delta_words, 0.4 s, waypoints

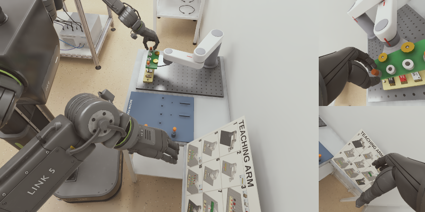R -6 452 186, 0 100 0, 100 0 5, 81, tips 13 -10 103, 18 89 104, 3 90 105, -11 90 102, -24 88 86. L -28 683 842, 0 100 0, -97 0 -26, 22, tips 13 -23 104, 20 -56 105, 6 -58 105, -8 -34 50, -18 -35 44. Base. Camera 807, 2 82 57, 100 -2 0

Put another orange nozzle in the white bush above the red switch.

R away 2 tipaway 0t500500500 L right 1 up 22 near 8 cw 1 open 3t500502500i500498500m500500500r500500505l501502505 B500500500
